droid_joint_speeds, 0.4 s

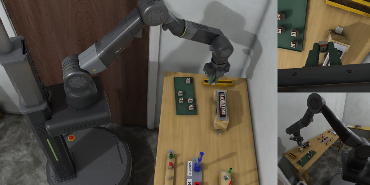R joints 3 57 59 0 64 -95, 690 -100 137, 0 0 -100, 100 2 0, 19. Torso joints 508. Base. Camera 84 -934 1274, 16 60 -78, 96 -27 -1

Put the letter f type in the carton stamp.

[0.12, 0.15, -0.32, 0.01, 0.17, 0.59, 1.00, 0.000, 0.000, 0.000, 0.000]
